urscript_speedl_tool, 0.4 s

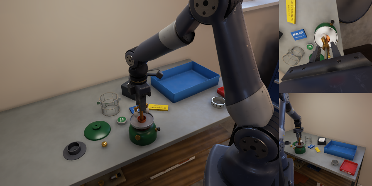R -25 527 671, 0 100 0, 43 0 -90, 36. Base. Camera 710, -3 57 82, 100 6 0

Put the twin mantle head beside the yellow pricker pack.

speedl(in_tool([0.000, 0.000, 0.000, 0.00, 0.00, 0.00]), a=5)
rq_move(217)
set_base([0.000, 0.000, 0.000])
